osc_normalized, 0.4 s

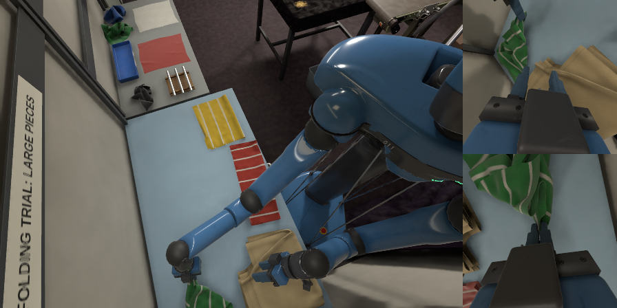R 692 -323 868, 26 25 -93, 69 -73 0, 7. L 524 -131 958, 51 -43 -74, -81 4 -58, 43. Base. Camera 511 -224 1826, -31 -27 -91, -59 80 -4

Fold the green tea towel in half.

[0.000, 0.000, 0.000, 0.000, 0.000, 0.000, 0.88, 0.000, 0.000, 0.000, 0.000, 0.000, 0.000, 0.09, -0.064, -0.135, -0.256]
